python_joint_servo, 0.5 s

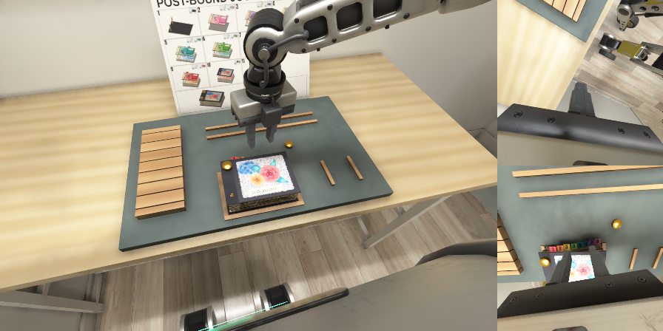R joints 108 33 -121 105 -80 66 60, 424 -133 886, 0 0 -100, 12 -99 0, 34. L joints 97 78 -79 138 -76 100 -16, 280 270 1000, 0 0 -100, -98 -21 0, 0. Torso joints 384. Base. Head -15 54. Camera 110 -19 1247, 56 -15 -81, -26 -96 0
right.servo_j([1.880, 0.569, -2.108, 1.837, -1.400, 1.157, 1.041])
right.gripper.move(0.034)
left.servo_j([1.692, 1.366, -1.380, 2.416, -1.321, 1.753, -0.285])
left.gripper.move(0.000)
torso.move(0.384)
base.move(0.000, 0.000, 0.000)
head.move(-0.268, 0.947)

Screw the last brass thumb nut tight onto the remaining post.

right.servo_j([1.833, 0.703, -2.099, 1.790, -1.440, 1.185, -0.083])
left.servo_j([1.692, 1.365, -1.380, 2.416, -1.320, 1.754, -0.284])
head.move(-0.265, 0.947)
